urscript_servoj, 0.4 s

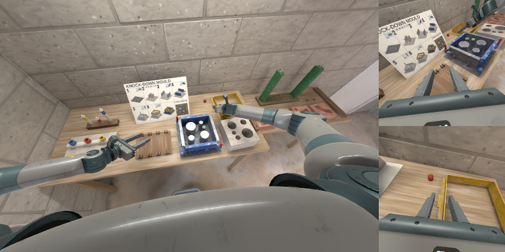R joints 48 43 -82 78 12 -33 -108, 758 -330 855, 73 5 -68, 8 -100 0, 44. L joints 47 66 -97 130 -13 -33 -106, 486 190 987, 62 -53 -58, -65 -76 0, 50. Torso joints 906. Base. Head -9 57. Camera 124 -10 1617, 53 -8 -84, -15 -99 0
servoj([0.8320, 0.7511, -1.4347, 1.3596, 0.2015, -0.5683, -1.8884]) # right
rq_move(168) # right
servoj([0.8280, 1.1455, -1.6959, 2.2752, -0.2253, -0.5835, -1.8487]) # left
rq_move(156) # left
set_torso([0.906])
set_base([0.000, 0.000, 0.0000])
set_head([-0.1522, 0.9980])

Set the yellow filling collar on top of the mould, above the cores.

servoj([0.8231, 0.6694, -1.4382, 1.1923, 0.1885, -0.4813, -1.8910]) # right
servoj([0.8268, 1.1462, -1.6955, 2.2763, -0.2272, -0.5836, -1.8481]) # left
set_base([0.000, 0.000, -0.0002])
set_head([-0.1501, 0.9972])
